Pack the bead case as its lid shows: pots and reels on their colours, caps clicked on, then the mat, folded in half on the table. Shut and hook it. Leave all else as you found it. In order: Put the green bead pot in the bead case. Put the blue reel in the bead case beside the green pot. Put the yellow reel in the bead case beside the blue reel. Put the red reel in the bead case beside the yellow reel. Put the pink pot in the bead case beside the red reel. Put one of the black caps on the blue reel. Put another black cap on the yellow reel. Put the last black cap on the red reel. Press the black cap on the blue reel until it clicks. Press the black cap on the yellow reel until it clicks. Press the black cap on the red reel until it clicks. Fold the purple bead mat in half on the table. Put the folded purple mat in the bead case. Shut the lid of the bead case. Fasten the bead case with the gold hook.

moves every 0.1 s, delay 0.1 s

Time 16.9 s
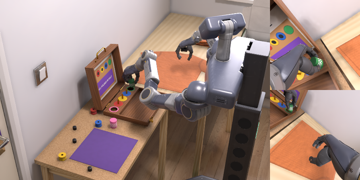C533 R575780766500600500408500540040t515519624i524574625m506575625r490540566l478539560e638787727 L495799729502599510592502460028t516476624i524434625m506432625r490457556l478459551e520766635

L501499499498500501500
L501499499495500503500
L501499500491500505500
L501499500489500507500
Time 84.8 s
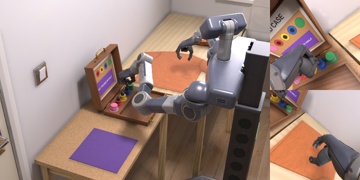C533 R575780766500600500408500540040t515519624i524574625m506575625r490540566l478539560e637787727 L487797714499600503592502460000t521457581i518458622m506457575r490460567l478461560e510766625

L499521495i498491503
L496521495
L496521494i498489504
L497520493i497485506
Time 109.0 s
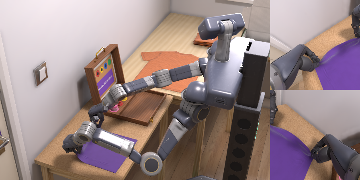C533 R451806635498600493405500531000t515535624i519544623m505547625r490542556l478541551e536766683 L432806589510598518588500453000t516464625i525452625m508450625r490459557l479459552e517786545

R511483495 L512482496
R506492498r500501500 L507491498r500499499
Lr500499499
hold
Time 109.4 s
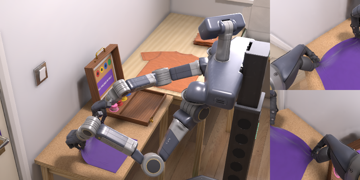C533 R454800634498600493405500531000t515535624i518544623m505547625r490543556l478542551e536765684 L436800588510598518588500453000t515464625i525451625m507450625r490458556l478459551e518785543

hold
R512493496 L511493496
R523487492e500499505 L522487491
R532485488e501501505 L533485487
R539487485e501503503 L540486485
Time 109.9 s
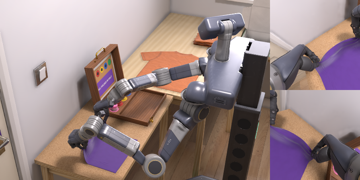C533 R460796631498600493405500531000t515535624i518544623m505547625r490543556l478542551e536765686 L442796585510598518588500453000t515464625i525451625m507450625r490457556l478459551e523787540

R543493482e502506500 L543492483t501484495i497507497
R543500482 L543500482t501482494i497508497m499507497
R542510483 L543509483t502480493i496509496m499508496e535519498
R540518484 L541517484t502478492i496511496m499509495e538521504
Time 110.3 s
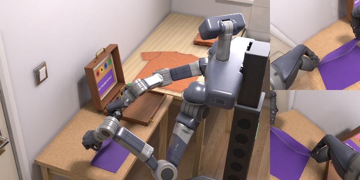C533 R476794624497600493405500531000t515535624i518544623m505547625r490543556l478542551e537768686 L458794578509598518588500453000t515464625i524451625m507450626r490457556l478459551e532793538

R535526487 L535526486t502475490i496512495m499510494e538524512
R528532490 L528533489t503473489i496513494e536524519
R519532494 L518531493t502476491i496510496m497509495
R511525497 L510525496t502474489m497510494
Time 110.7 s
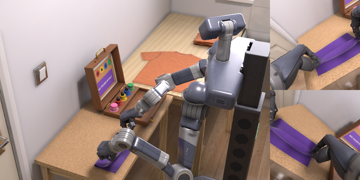C533 R492807618498600494405500531000t515535624i518544623m505547625r490543556l478542551e542778685 L474807571510598519588500453000t516464625i526453625m508450625r490457556l478459551e552805545

R504514499 L504514498t501476491m497509495
L502504500t501483495i496506498m497506497
R501500501 Lt500485496i497505498
Lt501485495
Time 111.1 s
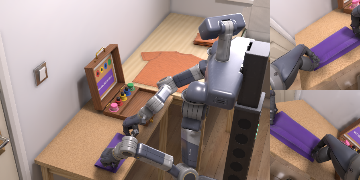C533 R493812617498600493405500531000t515535624i518544623m505547625r490543556l478542551e543780685 L475812571510598519588500453000t515464625i524452625m506450625r490457556l478459551e554806548

Lm500506497
hold
hold
Rt501515495i503498499m501497496r500499501l500499501 Lt501491497i499499500m499499499r500500502l500500501
R502500500t500499499i505510502m502513500r500500504l501499503 L502500499t500505499i501486502m500486500r500502506l501503503
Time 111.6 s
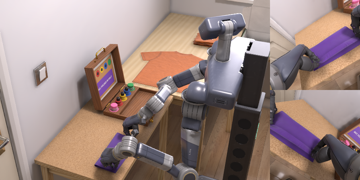C533 R493812617498600493405500531000t515535624i518544623m505547625r490543556l478542551e543780685 L475812571510598518588500453000t515464625i524452625m507450625r490457556l478459551e554806547

Rt500487500i504526502m501527501r500498505l501498507 Lt500515499i500478502m500479500r500502505l501502505
Rt499482501i502525502m500523501r500498508l501499505 L501499500t500518500i499476500m500480500r500502507l500501504
R501499500t500486501i501521499m500516500 Lt500513500i499481498m500487500l500500503
R502499500i501512499m500505499r500499504l500500502 L502499501t500505500i499492499r500500504
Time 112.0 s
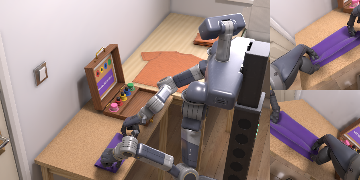C533 R494812617498600494405500531027t515525624i523564626m506570626r490541562l479539556e543780685 L475812570510598518588500453029t515476625i524433627m507431625r490460562l479461556e554806548

R509496497t500499500i501505500 L509496497i500498499m500498500l501500502
R516492494l500500502 L517491494i500501500
R516481494e495493495 L516481494l500500502
R509473497e492487496 L508473498
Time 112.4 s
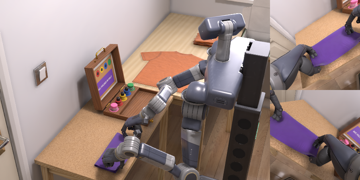C533 R498810615498600493405500531040t515519624i524575625m507574625r490540566l478539559e542779684 L480809569510598518588500453040t515481625i524425625m507426625r490460566l479461558e556807547

R487479507e493487502 L485479506
R465491517e495489509 L463491515
R454498522e496491511 L452499520
R455501522e497492509 L453501520
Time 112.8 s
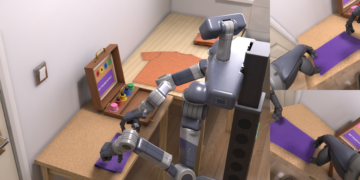C533 R492803618498600494405500531040t515519624i524575625m507574625r490540566l478539559e540775685 L473802571510598518588500453040t515481625i524425625m507426625r490460566l478461559e548802542

R468504516e498495506 L466504515
R483508509 L481508508
R493506504 L493507503
hold
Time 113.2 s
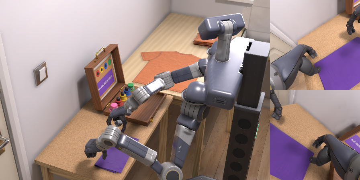C533 R476805625498600494405501531040t515519624i524575625m507574625r490540566l478539559e540773688 L457805577511598518588499453040t515481625i524425625m507426625r490460566l478461559e537797540

L501500501
R502500500
hold
hold
hold
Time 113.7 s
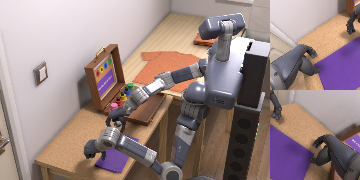C533 R476806625498600493405500531040t515519624i524575625m507574625r490540566l478539559e540773688 L457806578510598518588500453040t515481625i524425625m507426625r490460566l478461559e537797541

hold
R501508500500499500500t500505500i500495500m500495500 L501507502500499500500t500494500i500505500m500505500
R501516499500498500500 L501515502500498500500
R501519500t500505500i500495500m500495500 L501519502t500495500i500505500m500505500
R501516500t500504500i500495500m500495500 L501517501t500495500i500505500m500505500
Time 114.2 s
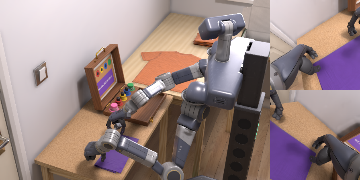C533 R476810625498600494404500529032t515523624i524570625m506570625r490540566l478539559e541775688 L457810578510598519589500454031t515476625i524430625m507430625r490460566l478461559e538799542

R501510500t500504500i500495500m500495500 L501510500t500495500i500505500m500505500
Rt500504500i500494500m500495500 L501502500t500495500i500505500m500505500
Rt500505500i500494500m500495500 Lt499494500i500505500m500505500
Rt500505500i500494500m500495500 Lt499494499i500505500m500505500
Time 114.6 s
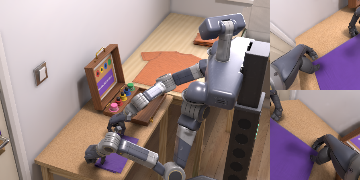C533 R476814625498600493404500529023t515526625i524564626m506564625r490540566l478539559e542777688 L457814578510598519589500454022t516472625i524436625m507436625r490460566l478461559e540801544

Rt500506500i500494500m500495500 Lt499493499i500505500m500505500
Rt501507500i500494500m500495500 Lt500493499i500505500m500505500
Rt501506499i500494500m500495500 Li500505500m500505500
Rt501503499i500494500m500495500 Lt500494500i500505500m500505500
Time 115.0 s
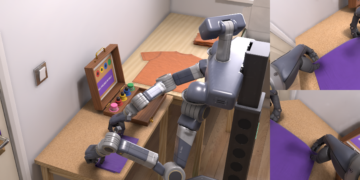C533 R476814625498600493404500529013t514528626i524556626m506557625r490540566l478539559e542777688 L457814578510598519589499454010t515467625i524442626m507443625r490460566l478461559e540801544

Ri499493500m500495500 Lt500494500i500506500m500505500
Ri499493499m500495500 Lt500493500i500506500m500506500
Ri499494498m500494499 Lt500497499i500506500m500506500
Rm500494499 Li500507498m500506499
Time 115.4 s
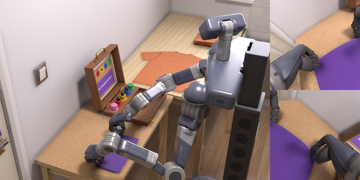C533 R476814625498600493404500529007t515528625i523548625m507552626r490540566l478539559e542777688 L457813578510598519589500454004t516467626i524448626m507448627r490460566l478461559e540801544

Rt500505499i500499500m500499499 Lt500487496i499505498m499504497
Rt501514497i499497499m499496498r500500499l501500499 Lt501478493i498506497m499507495r500500497l501500498
Rt502522493i498493497m499493495r500500497l501500497 Lt502469489i497508496m498511493
Rt502525491i497490495m499490494 Lt503468489i497509496r500500497l501499497
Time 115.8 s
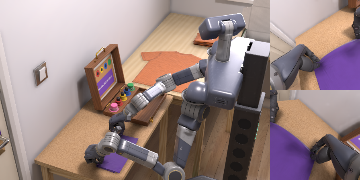C533 R476814625498600493404500529000t515533624i524547625m506549624r490540565l479540558e542777688 L457813578510598519589500454001t515467626i524452625m506449625r490460564l479461558e540801544

Rr500500497 Lt502469488r500500497
Rr500500497l500500498 Lr500500497l501500498
Rt502522492m497491496l501500498 Li496509496m500510495r500500497l500500498
R501499501r500500497l500501498 L501499501r500500497l500500498
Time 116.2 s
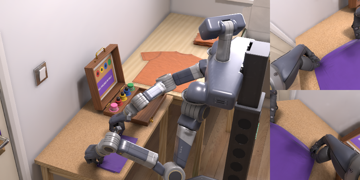C533 R476814625498600493404500529000t515534624i526546624m507548624r490540561l479540555e542777688 L457813578510598519589500454000t516466626i524452625m504452624r490460561l479460555e540801544

R502491500r500501497l500501498 L503491501l500500498
R503480498t502522492i495491496m500491495l500501498 L504481501r500499497l500499498e495493493
R504469497r500501498l500501498 L506469501l500499498e491488489
R504461498t502523492m500491495r500501498l500501498 L506461502e486484488
